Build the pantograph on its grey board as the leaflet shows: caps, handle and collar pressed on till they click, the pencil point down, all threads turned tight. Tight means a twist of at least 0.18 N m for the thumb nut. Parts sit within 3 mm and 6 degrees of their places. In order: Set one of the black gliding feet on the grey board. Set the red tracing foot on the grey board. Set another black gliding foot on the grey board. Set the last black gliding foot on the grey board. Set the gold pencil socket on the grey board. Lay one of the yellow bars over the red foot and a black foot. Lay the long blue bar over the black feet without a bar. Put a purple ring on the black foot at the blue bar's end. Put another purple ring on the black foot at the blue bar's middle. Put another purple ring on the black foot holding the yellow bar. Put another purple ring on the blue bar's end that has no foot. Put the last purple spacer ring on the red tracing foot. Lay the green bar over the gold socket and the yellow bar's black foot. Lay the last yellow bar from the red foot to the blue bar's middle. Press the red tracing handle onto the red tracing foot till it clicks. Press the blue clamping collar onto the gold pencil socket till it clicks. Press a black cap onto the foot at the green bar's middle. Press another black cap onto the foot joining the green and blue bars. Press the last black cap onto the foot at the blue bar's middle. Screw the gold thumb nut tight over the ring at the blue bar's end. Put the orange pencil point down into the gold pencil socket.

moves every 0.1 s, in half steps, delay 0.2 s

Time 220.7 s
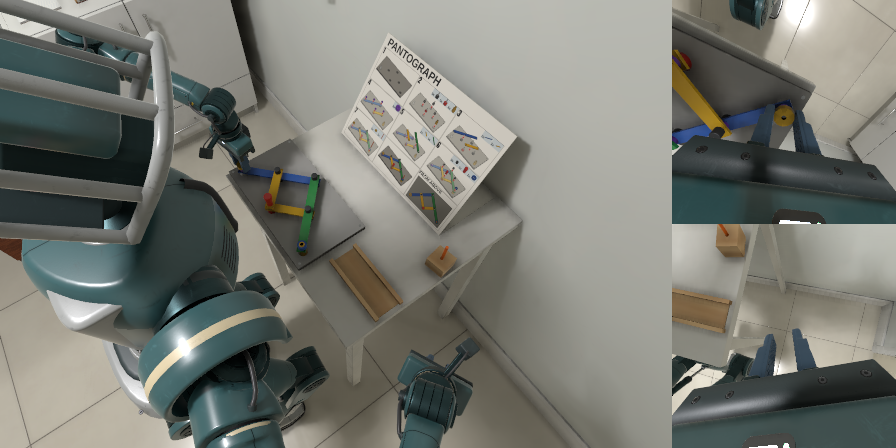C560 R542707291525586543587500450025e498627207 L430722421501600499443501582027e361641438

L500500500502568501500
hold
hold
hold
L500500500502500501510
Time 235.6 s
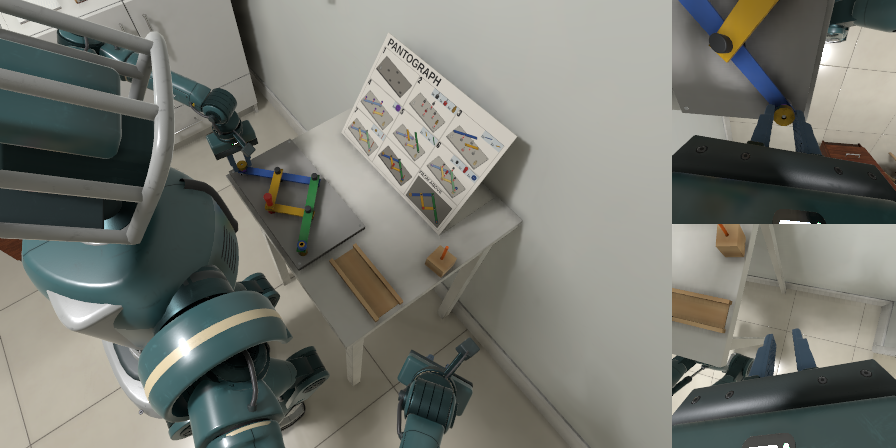C560 R542707291525586543587500450025e498627207 L430723421501600500411500454027e361642438

L498500499500514500500
L497500501500528500500
L497500501500528500500
L497500501500520500500
L497500501500512500500
hold
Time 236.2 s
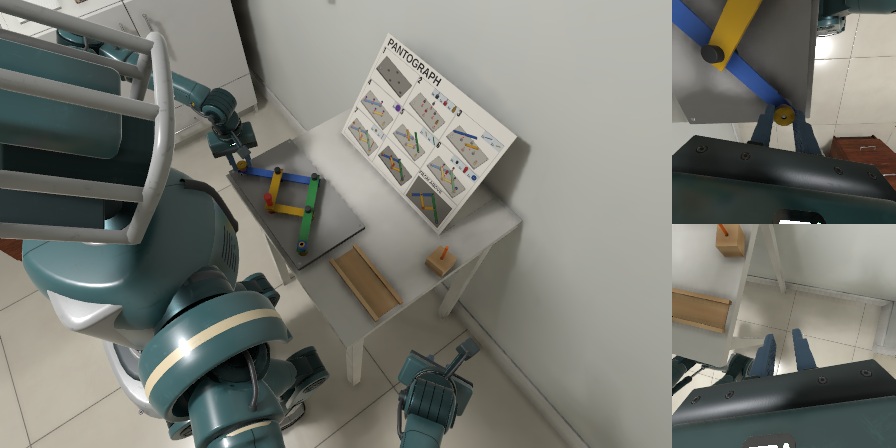C560 R543707291525587543587500450025e498627207 L430723422501600500405501470027e361641438

L498500499
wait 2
L498500499502508501500
L498500499501514503500
L498500499499514502500
hold
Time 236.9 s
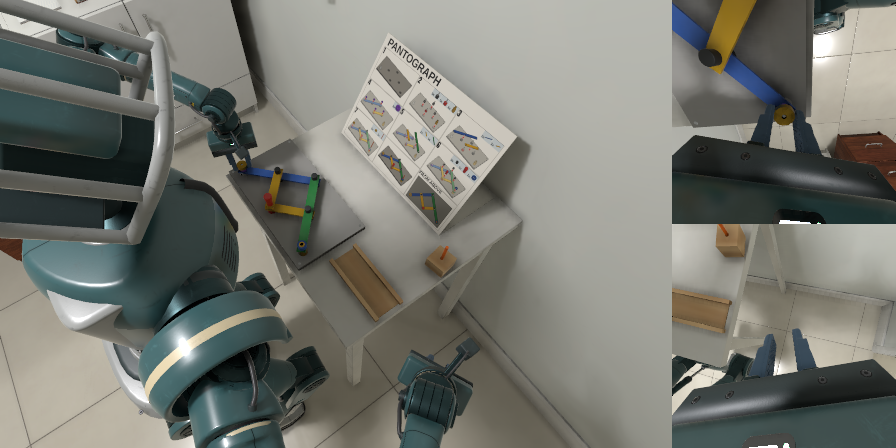C560 R542707291525587543587500450025e498627207 L430723422501600501403501474027e361642438

L498500499500504500500
hold
hold
L498500499500508500500
L498500499500514500500
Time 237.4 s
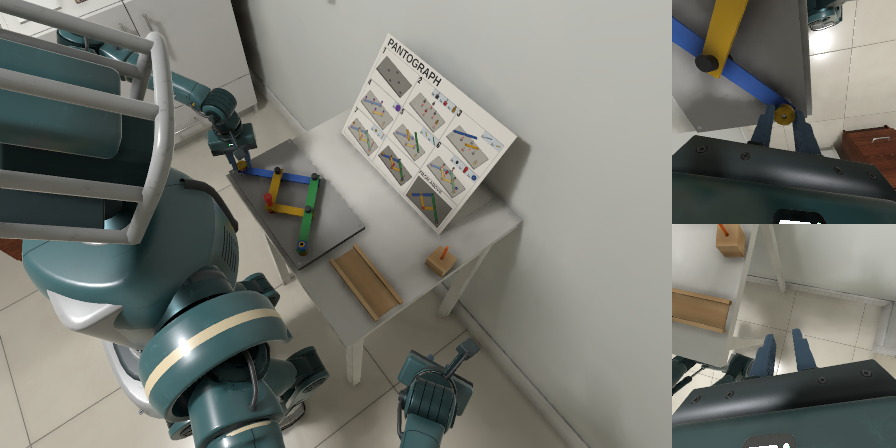C560 R543707291525587543587500450025e498627207 L430723422501600500402501479027e361642438

L499500497500512500500
L499500497499508502500
L499500497499506502500
hold
hold
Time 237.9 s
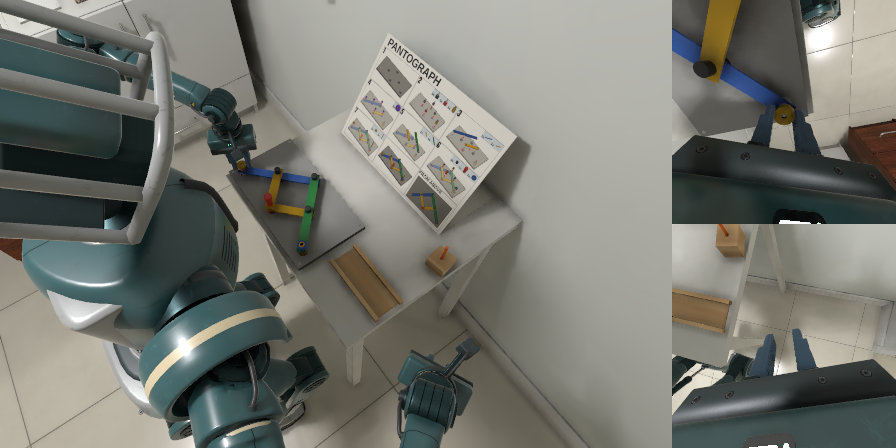C560 R542707291525587543587500450025e498627207 L430723422500600500401501487026e361642438

L498500499500506500500
L498500499500512500500
L498500499500512500500
L499500497500508500500
hold
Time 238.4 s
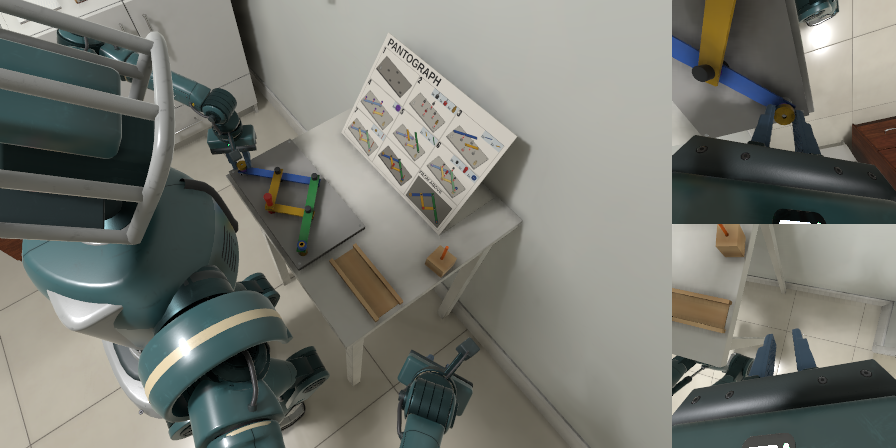C560 R543707291525587543587500450025e498627207 L430723422501600501400501493026e361642438

L496500498497502501500
hold
hold
L500500500500500500500
hold
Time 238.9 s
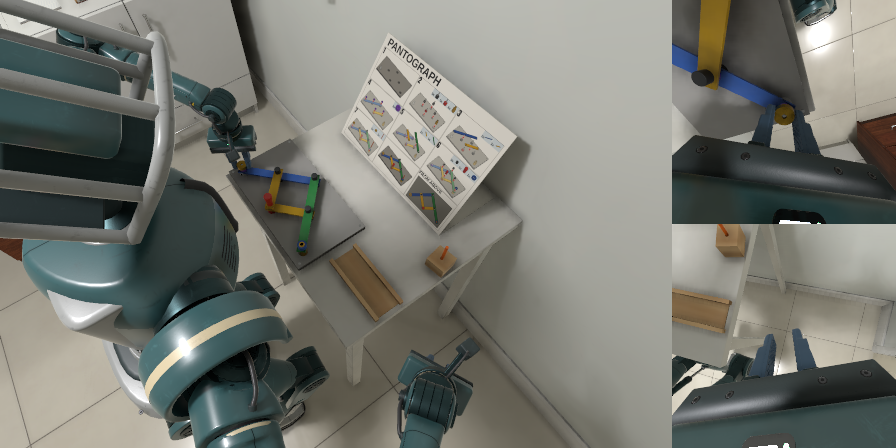C560 R542707291525586543587500450025e498627207 L431723422501600500400501496026e361641438

hold
hold
L500500500500500500512
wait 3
L500500500500498500500
L498500499500480500500
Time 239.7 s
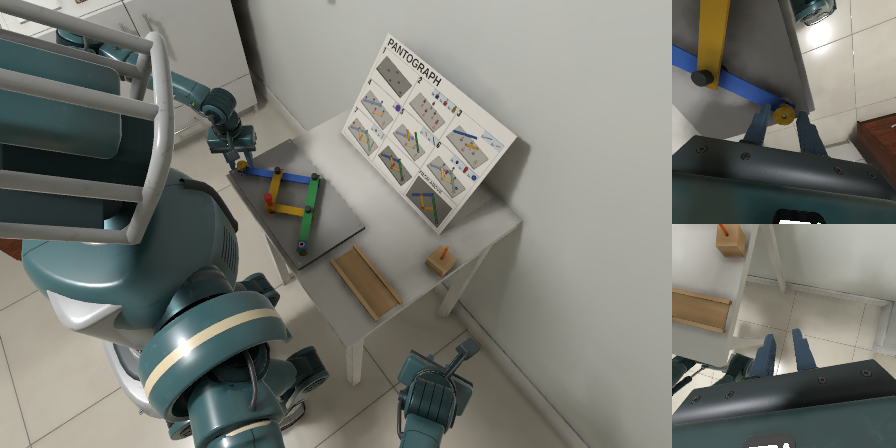C560 R542707291525586543587500450025e498627207 L430723422501600500400501496038e361641438

L498500499500456500500
L498500499500444500500
L500500500500444500500
L500500500500464500500
L500500500500486500500
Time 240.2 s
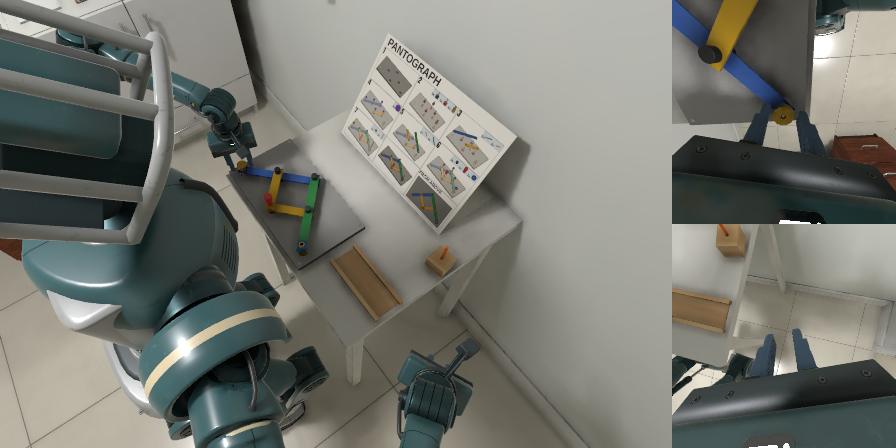C560 R542707291525586543587500450025e498627207 L430723422501600500409501459038e361642438

hold
hold
L500500500500500500463
hold
hold
hold
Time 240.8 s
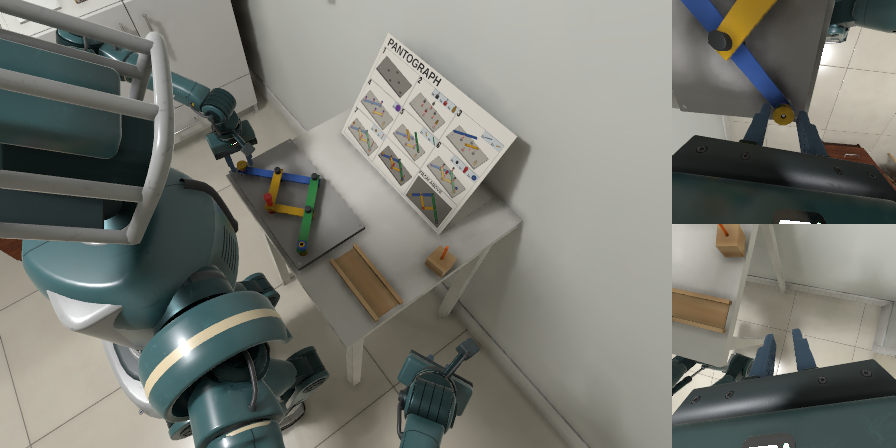C560 R542707291525586543587500450025e498627207 L430723422501600500412501453031e361642438

hold
hold
L498500499500510500500
L498500499500530500500
L500500500500496500500
hold
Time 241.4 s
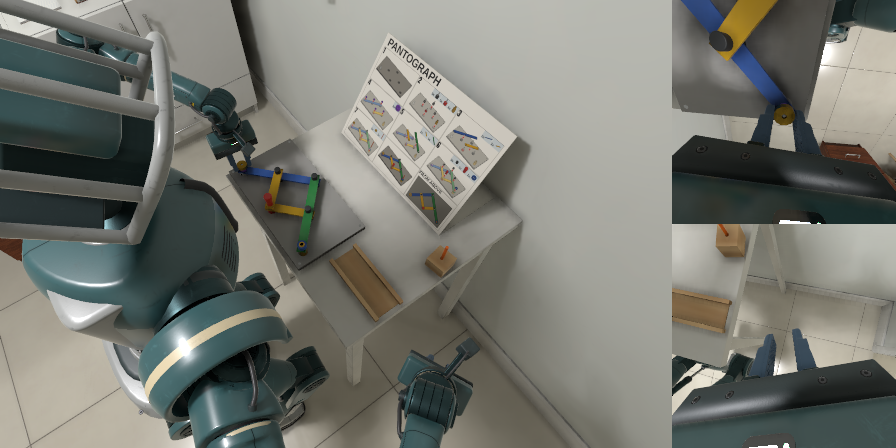C560 R543707291525587543587500450025e498627207 L430723422501600500409501457027e361642438

hold
L500500500500500500500
hold
L500500500500504500500
L498500499500516500500
L498500499500530500500
L498500499500530500500
